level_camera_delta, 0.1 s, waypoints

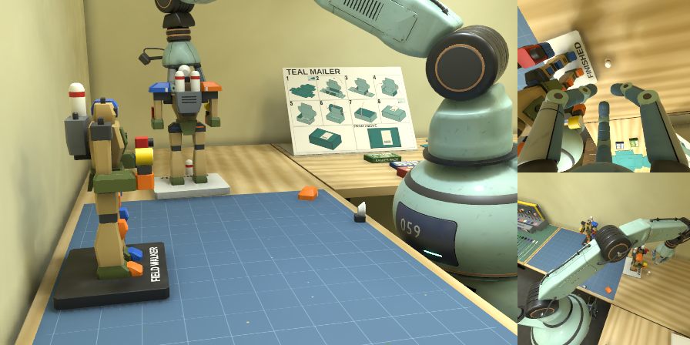R -183 127 1274, 7 100 -2, 49 -2 87, 24, tips 0 -20 147, 18 10 147, -17 11 147. Base. Camera 1099, 0 23 97, 100 0 0

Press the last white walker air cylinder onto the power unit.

R500557509501500500499t500500500i500500500m500500500 B500500500
